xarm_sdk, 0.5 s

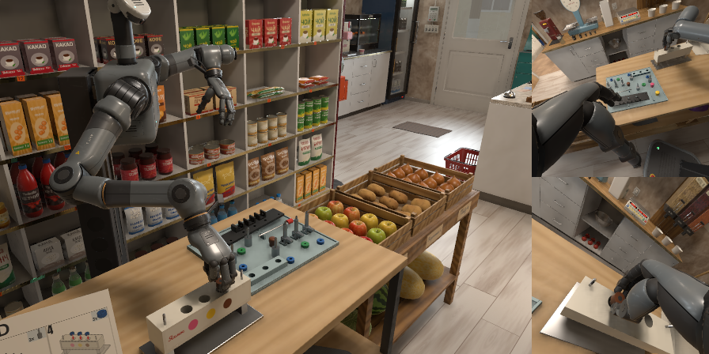R 294 -684 995, 0 1 -100, 49 -87 0, 17, tips 17 30 123, 25 64 125, 6 62 125, -13 42 57. L 320 -35 1220, -37 -12 -92, -69 69 19, 96, tips 17 13 122, 29 -106 123, 6 -107 125, -18 -107 121. Base. Camera 259 -1512 1616, 16 90 -40, 99 -17 0
right.set_servo_cartesian([294.3, -683.9, 995.2, -179.9, -0.4, 29.2])
right.set_gripper_position(149)
right.move_thumb(16.6, 29.8, 123.5)
right.move_index(25.0, 63.8, 124.6)
right.move_middle(5.6, 62.5, 124.8)
right.move_ring(-13.5, 41.9, 56.9)
left.set_servo_cartesian([320.1, -35.0, 1220.0, 168.5, -19.5, -131.1])
left.set_gripper_position(850)
left.move_thumb(16.9, 12.6, 122.0)
left.move_index(29.1, -106.0, 123.5)
left.move_middle(5.6, -106.9, 124.6)
left.move_ring(-18.0, -107.0, 121.0)
base.move(0.0, 0.0, 0.0)

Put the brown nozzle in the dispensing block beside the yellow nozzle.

right.set_servo_cartesian([294.5, -684.2, 987.3, -180.0, -0.4, 29.2])
right.set_gripper_position(19)
right.move_thumb(17.9, 44.9, 119.0)
right.move_index(24.1, 56.1, 122.4)
right.move_middle(5.6, 54.8, 122.2)
right.move_ring(-13.2, 41.1, 57.3)
left.set_servo_cartesian([320.1, -34.9, 1220.0, 168.5, -19.5, -131.1])
